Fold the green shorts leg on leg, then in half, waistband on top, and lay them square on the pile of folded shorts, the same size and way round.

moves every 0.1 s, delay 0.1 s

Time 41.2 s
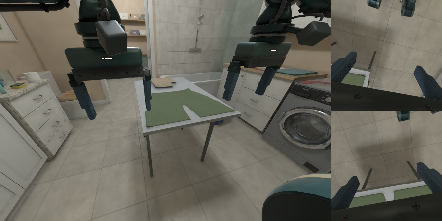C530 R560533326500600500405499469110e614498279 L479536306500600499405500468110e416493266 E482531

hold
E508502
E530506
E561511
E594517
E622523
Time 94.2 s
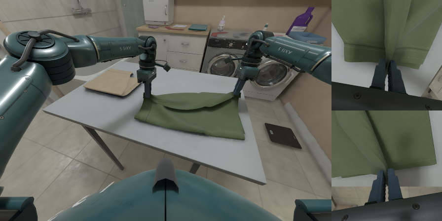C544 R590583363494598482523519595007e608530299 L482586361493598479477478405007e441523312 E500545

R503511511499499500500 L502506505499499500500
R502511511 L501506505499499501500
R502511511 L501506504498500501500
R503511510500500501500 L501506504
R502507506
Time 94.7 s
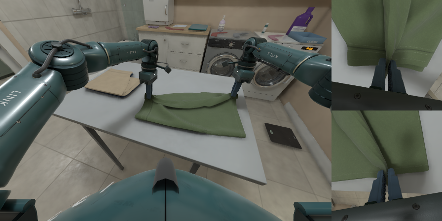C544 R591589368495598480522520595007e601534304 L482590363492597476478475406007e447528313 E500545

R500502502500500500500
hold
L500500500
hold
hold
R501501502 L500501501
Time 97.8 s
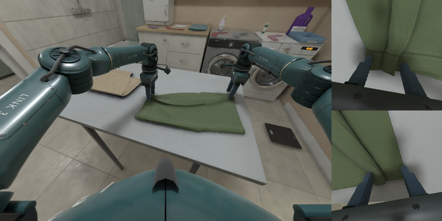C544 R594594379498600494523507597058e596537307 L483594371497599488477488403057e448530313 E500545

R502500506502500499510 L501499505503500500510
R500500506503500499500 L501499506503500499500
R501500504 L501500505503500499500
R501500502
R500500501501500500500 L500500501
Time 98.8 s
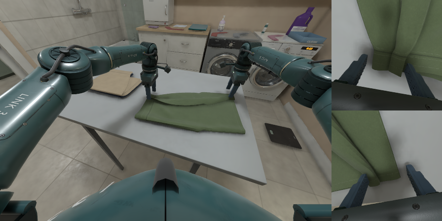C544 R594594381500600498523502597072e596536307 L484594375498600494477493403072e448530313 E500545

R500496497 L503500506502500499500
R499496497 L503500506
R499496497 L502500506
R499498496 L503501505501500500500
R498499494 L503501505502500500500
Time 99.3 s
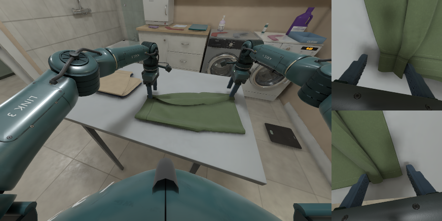C544 R594592380500600498523502597072e598535306 L486594378499600496477496403072e452532313 E500545

R497500493 L502500505
R498500493 L502500506502500499500
R498500493 L503501506
R497499493 L502501506
R497500493 L503501505501500500500
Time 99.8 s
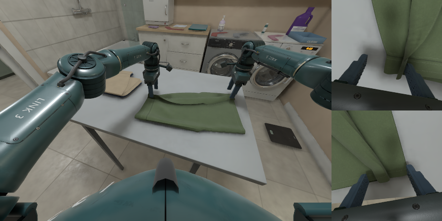C544 R593592376499600498523502597072e603534303 L487594381500600499477499403072e455533313 E500545

R498501493e507494494 L503500505502500500500
R498503495e505496495 L503500505
R499504496 L503500506501500499500
R500506498 L503501506501500499500
R499506498 L502501504502500500500e522510496
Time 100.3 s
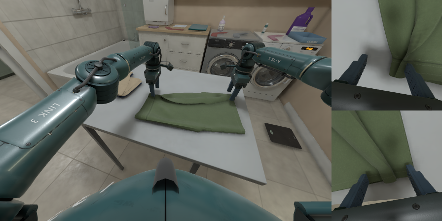C544 R592593373499600498523502597072e606533301 L488594384501600501477501403072e463537312 E500545

R499506498 L501501502501500500500e515507496
R500506498 L501501501e505503499
R499504499
hold
hold
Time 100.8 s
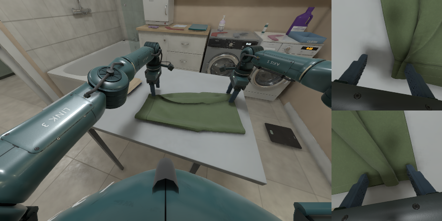C544 R591596373499600498523502597072e607534301 L489595384501600502477502403072e469539311 E500545

hold
R500500501 L502499501501499500500e485492504
R501501503 L505499500503499499500e471483508
R500501504501500499500 L506499498503499499500e472485506
R500500504 L505500497502498499500
R501500504501500500500 L507497499503498498500
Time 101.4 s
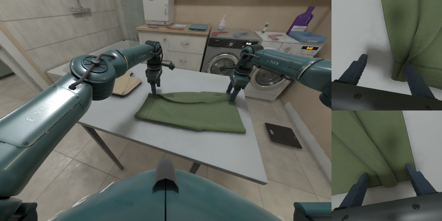C544 R592595374500600499523501597072e606534301 L490594384501600505478505403072e460534312 E500545

R501502504 L506499499503498499500
R500501504501500500500 L506499499503499499500
R500500504 L506499499503499499500
R501500504501500500500 L506499499503498499500
R501501504501500500500 L506499499502498499500
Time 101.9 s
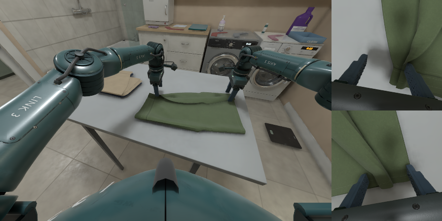C544 R592596376500600500523500597072e605535302 L494594384503599511481511402072e454531313 E500545

R500501504 L506498499502498499500
R500500504501500499500 L507498499503499498500
R501500505 L507499500503498498500
R502499506502500499500 L507499501503498499500
R501499507503500500500 L508500502503498499500
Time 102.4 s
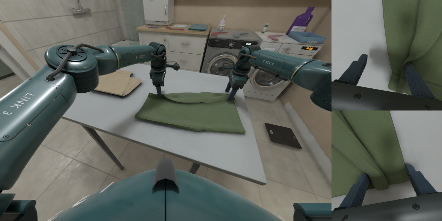C544 R592596378501600502523498597072e603535303 L497593383505599516485516402072e452529313 E500545

R501499507503499500500 L508500502503498498500
R501499507502499499500 L508500503503498498500
R501499507502500499500 L508499503503498499500
R502499507502500499500 L509499502503497499500
R502499506502500499500 L509499502502497498500
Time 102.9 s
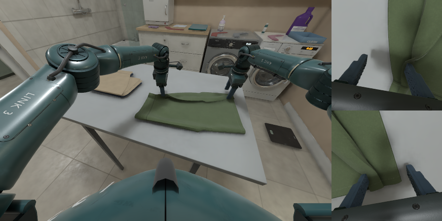C544 R593596382502600506522494597072e601535304 L501593384507597521490522403072e453528313 E500545

R501499506502500499500 L508499502502498498500
R501499507503499499500 L507499502503498499500
R501499507 L508499502503498499500
R502499507502500500500 L508499502503498498500
R501499507503500499500 L509500503503498498500
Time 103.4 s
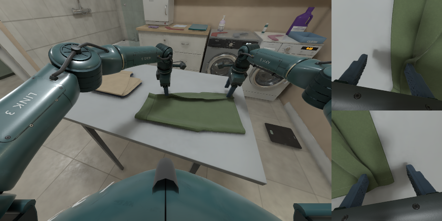C544 R594595385503599510521489597072e599535305 L506592386508596526494527404072e455528312 E500545

R501499506503500499500 L509499503503498498500
R501498506503500499500 L510499502503498498500
R501498506503499499500 L509499502503498498500
R501498506503499499500 L509499503503498499500
R501498506503500499500 L509499503503497498500
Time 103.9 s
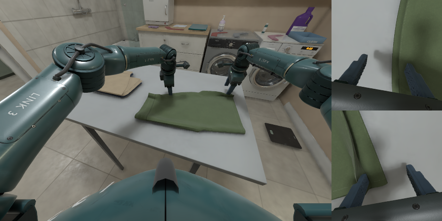C544 R594594389505599515520484597072e599535306 L511592387511594532499532405072e457528312 E500545

R501498506503500499500 L509500502503498498500
R501498506503500499500 L509499502503498498500
R501498506503500499500 L509499503504498498500
R501498506503499499500 L509499503504498498500
R501498506503499499500 L509499502503498498500
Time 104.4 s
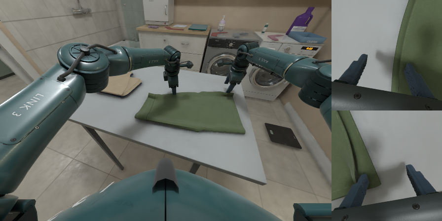C544 R595593392507598521519478596072e598535306 L515591388512592538504538408072e459528312 E500545

R501498506503500499500 L509499502502498499500
L506499502502499499500
hold
hold
R500500500
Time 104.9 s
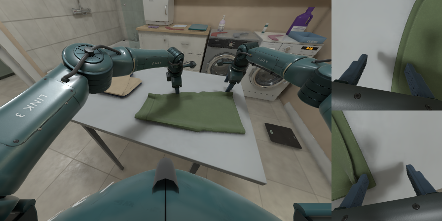C544 R595593394508597524519475595072e598535306 L519591389513590542508542409072e462528311 E500545

R500499500500499500497 L499499499499499500497
R499492499500498500500 L498492493497498500500
R499484499500496499496 L498485487495497501500
R499480498499495499500 L498481484494497501500
R499482498499495499497 L499482483493496501495
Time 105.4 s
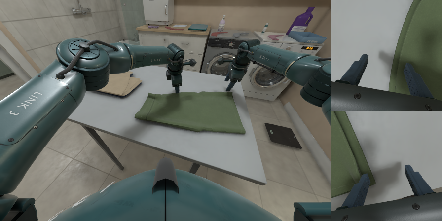C544 R595589394508597525515475595067e598533306 L518588387512591539510538408069e461525311 E500545

R499482498499496499500 L498482484493496501500
R498482498499495499500 L499483483493496500500
R492487498498491499500 L500488480494493499500
R487493497497487499500 L503494476494489499500
R484497496496485498500 L506498475494487499500
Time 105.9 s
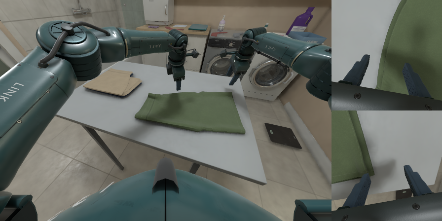C544 R593580393507597523504477597064e598529306 L518579377509595529518527405064e459518310 E500545

R484497496496484498500 L507498475495486499500
R484496496496484498500 L506498474495486499500
R485496496497485499500 L506497474495487499500
R485497495497485499500 L506497475494487498500
R485497496496485498500 L506497475494487498500
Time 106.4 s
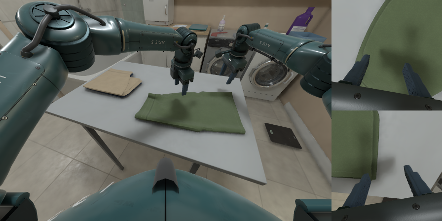C544 R585578391504598518476484596064e594528307 L521578363504598521542517411064e458513308 E500545

R484496496496485498500 L506498475495487499500
R484496496496485498500 L507497474495487499500
R485496495496485498500 L507497474495487499500
R484497496497485499500 L506498475494487498500e502490496
R484500496497485499500 L506500479496488499500e503492496
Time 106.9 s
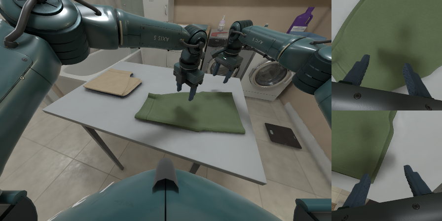C544 R576576388503599511449492586064e590527309 L525576350503599512563508423064e458509307 E500545

R483503496498485500500 L506503484497488500500e505496497
R482504496498486500500 L506505487498489500500
R482504496498486500500 L506504487498489500500
R482504496498486500500 L506504486498489500500
R482504496498486500500 L506504486498489500500
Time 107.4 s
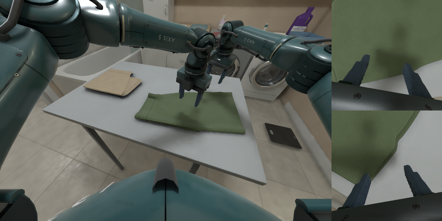C544 R567577386501600508428496569064e587527310 L528577340501600507579504438064e461506305 E500545

R483505496498486500500 L506504487498489500500
R483505496498486500500 L506504487497488499500
R483504496498486500500 L506504486497488499500
R482504497498486500500 L506504486498489500500
R482504496498486500500 L506504486498489500500
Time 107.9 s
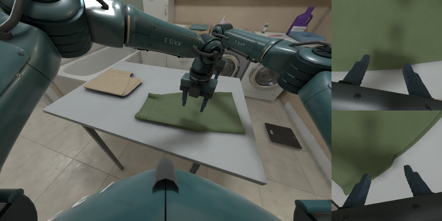C544 R558580384500600504412498548064e583529311 L531580333501600503590501457064e463505304 E500545

R482504496498486500500 L506505486498489500500
R483504496498486500500 L506505487498489500500
R484504496498487500500 L506504487498489500500
R490503498499492500500 L503502492
hold
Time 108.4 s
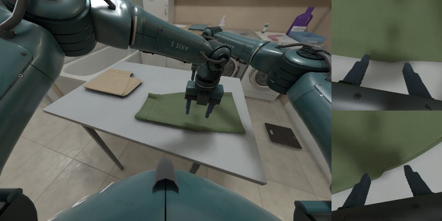C544 R548582382499600500403500524064e578530313 L534582326500600500597500477064e466504302 E500545

R500500500
hold
R500500500 L500501500
R499505500 L499505501
R498510499500500500503 L499510501500500500503
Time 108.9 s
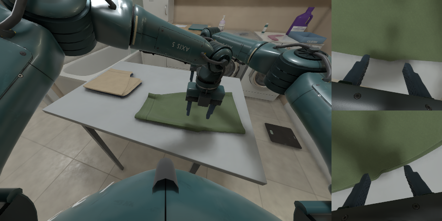C544 R547582382499600500402500521064e577530313 L535582325500600500598500478064e466504302 E500545

R498512498 L498512502
R498512498 L498512502
R498512499 L498512502
R498512499 L499512501
R498512498 L499512501
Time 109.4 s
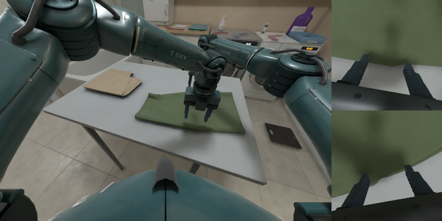C544 R546588381499600500402500521067e578533313 L534588326500600500598500478067e466507304 E500545

R498512498500501500503 L498512501500500500503
R497512499 L498512502
R497511499 L498511502
R498507499 L499507501
hold
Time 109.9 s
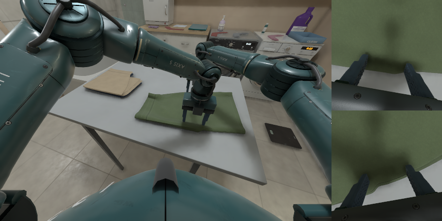C544 R545594380500600499403500522070e578536313 L533594327500600500598500478070e467510305 E500545

hold
L500500500
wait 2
R500502500 L500502500
R500504500 L500504500
R500505500 L500504500
R500504500 L500504500
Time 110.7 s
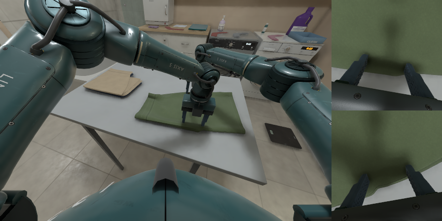C544 R545596380500600500402500522070e578537313 L533596327500600500598500478070e467510305 E500545

R500504500 L500504500
R500505500 L500504500
R500505500 L500504500
R500505500 L500505500
R500504500 L500505500
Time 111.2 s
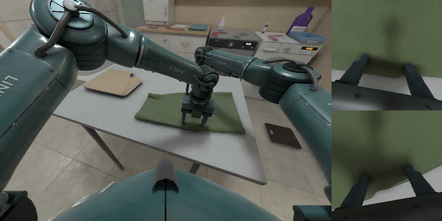C544 R545598380500600500403500522070e578538313 L533598327500600500598500478070e467512306 E500545

R500504500 L500504500
hold
hold
R500503500500500500494 L500503500500500500494
R500503500500500500490 L500503500500500500490
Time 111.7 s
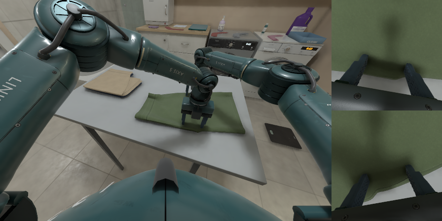C544 R545599380500600500403500522070e578538314 L533599327500600500598500478070e467512306 E500545

R500503500500500500490 L500503500499500500490
hold
L500503499500500500497
hold
hold
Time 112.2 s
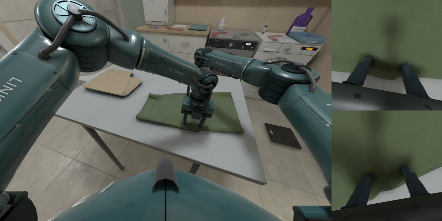C544 R545599380500600500403500522057e578538314 L533599327500600500598500478057e468512306 E500545

L500503500
R500503500500500501495 L500503500499500500495
hold
hold
hold
R500503500500500500493 L500503499500500500493
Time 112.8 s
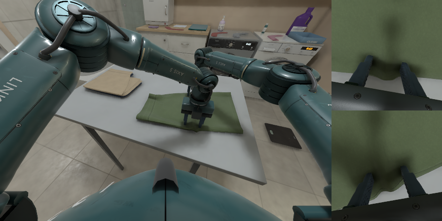C544 R545599380500600500402500522052e579538314 L533599327500600500598500478053e468512306 E500545

hold
L500503500
hold
R500503501499500500494 L500503500499500500494
hold
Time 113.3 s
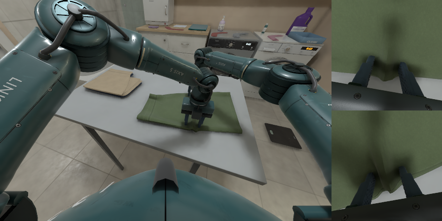C544 R545599380500600500402500522042e579538314 L533599327500600500598500478042e468512306 E500545

hold
hold
R500503500500500501493 L500503500500500500493
hold
R501503500500500500500
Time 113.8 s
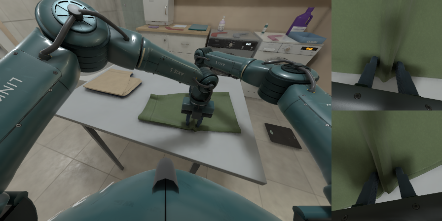C544 R545599380500600500403500522034e578538314 L533599327500600500598500478035e468512306 E500545

hold
R500503500500500500494 L500503500499500500493
hold
hold
hold
R500503500500500500493 L500503499500500500493
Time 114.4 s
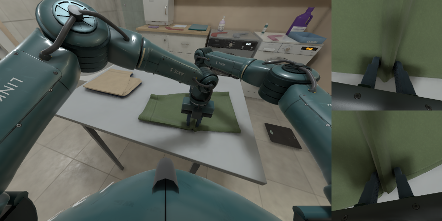C544 R545599380500600500402500522029e578538314 L533599327500600499598500478029e468513306 E500545

hold
hold
hold
R501503501500500500490 L500503500500500500490
hold
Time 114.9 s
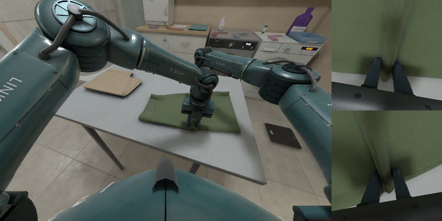C544 R545599380500600500402500522023e578538314 L533599327500600500598500478023e468512306 E500545

hold
hold
R501503500499500500492 L500503499499500500492
R501503500499500500492 L500503499499500500492
R500503501500500500500 L500504499499500500495
L500504499499501500495
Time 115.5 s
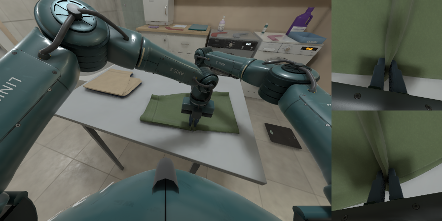C544 R545599380500600499402500522009e578538314 L533599327500600500598500478010e468512306 E500545

hold
hold
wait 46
R500501501 L499501499
R500498501 L499499499
R500496501 L500497499
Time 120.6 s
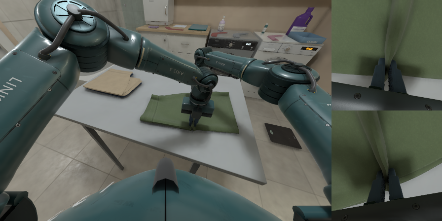C544 R545599380500600499402500522008e578538314 L533599327501600500597499478008e467512306 E500545

R500494500 L500495498
R500494500 L500494499
R500493500 L500493500
R500491501 L500491500
R500489500 L500489500
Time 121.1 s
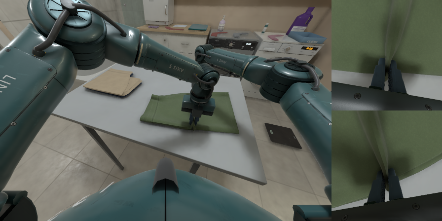C544 R545596380500600499402500522008e578537313 L533596327500600499597499477008e467511306 E500545

R500488500 L500487500
R500487500 L500487500
R500487500 L500487499
R500488500 L499488499
R500488500 L500488500
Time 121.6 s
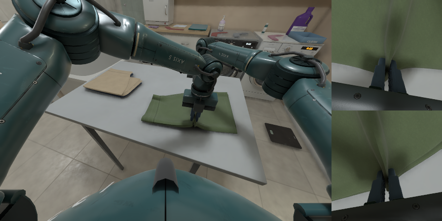C544 R545589380500600500402500522008e578534313 L533589327500600499597499477008e466508305 E500545

R500487500 L500488500
R500487500 L500487500
R500488500 L500487500
R500488500 L500488500
R500488500 L500488500
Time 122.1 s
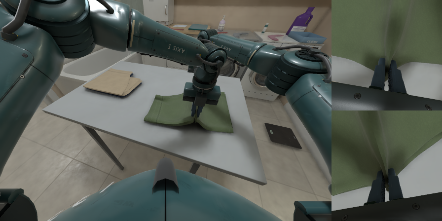C544 R545583380500600500402500522008e578530313 L533583327500600499597499477008e465505303 E500545

R500488500 L500488500
R500488500 L500488500e501492496
R500492500 L500492499
hold
hold
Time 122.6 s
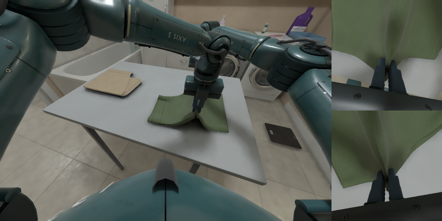C544 R545577380500600500402500522008e577528313 L533577327500600499597499478008e464502302 E500545

hold
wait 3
R500494500 L499494500
R500488500 L499488500
R500484500 L500485499
R500485499 L500485499
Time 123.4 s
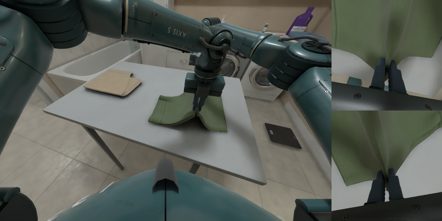C544 R545574380500600500402500522008e577527313 L533574327500600499597499477008e464501301 E500545

R500485499 L499486499
R500486498 L499486498
R500486498 L499486497
R500486498 L499485497
R499486498 L499486497
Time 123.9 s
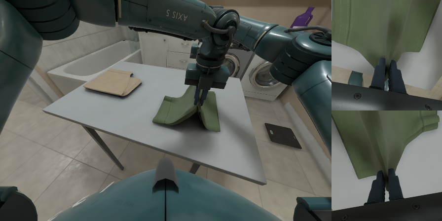C544 R545566379499600500403499522008e576523312 L532566326500600499597499478008e463498300 E500545

R499486497 L499486497
R499486497 L499486497
R499486497 L499486497
R499486497 L499487496
R499486497 L499486496
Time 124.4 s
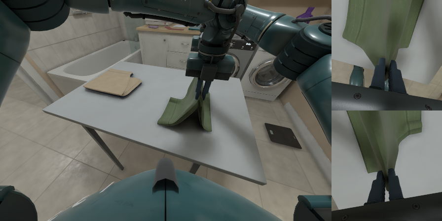C544 R544559378499600499403500522008e575520311 L532559325500600499597499478008e462495298 E500545

R499486496 L498486496
R499487496500500499500 L498486496
R499487496 L499487496
R498486496 L499487496
R498486496 L498487495
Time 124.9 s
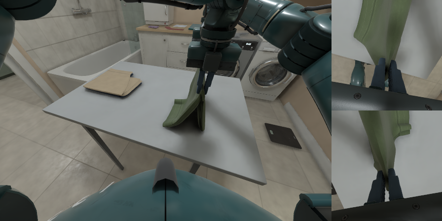C544 R544552376500600500403500522008e575516310 L531552323500600499597499478008e461492296 E500545

R499487496 L498486495
R499487496 L498486496
R499486496 L498486496
R499486496500501500500 L497486495500501501500
R499486495500502500500e499491496 L496486495500502501500
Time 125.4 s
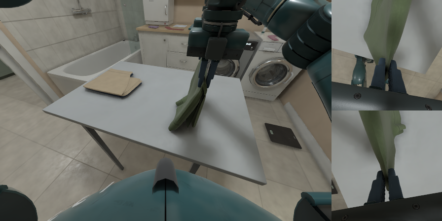C544 R543544373500600499403500522008e574512309 L530544320500600499597500477008e460489294 E500545

R500485493500503501500e502489495 L494485495500503501500
R500484492501504501500 L491484494500504501500
R500483492501505501500 L490484494500505501500
R500484491500506501500 L488484494500506501500
R500485491500507501500 L487485495500507501500
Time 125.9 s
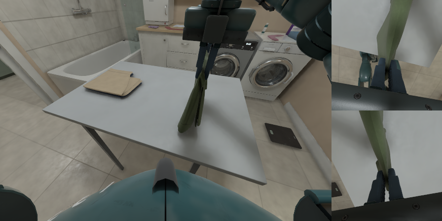C544 R543536370498600500405498530008e575507307 L526536318499600500596501470008e457486291 E500545

R500486490501508501500 L486486495500508502500
R500487490501508501500 L486487496500508502500
R501489490501508502500 L486489496501509502500
R500492491500508502500e510492492 L486492497501509502500
R500493491500508501500e508491492 L486494498501508502500
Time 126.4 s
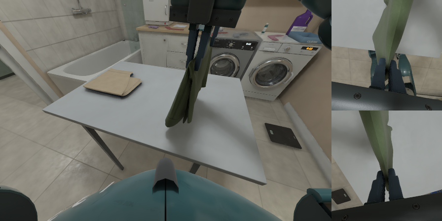C544 R543530364496600502410495543008e580504304 L519529315496600501590504456008e451483289 E500545

R500495491501508501500e510493493 L487496499500507501500
R500497491501508501500 L487497499500508501500
R500498492501508501500 L487498499501508501500e488497497
R500498492501509501500 L486498500501508501500
R499498491501509501500 L486498501501509502500
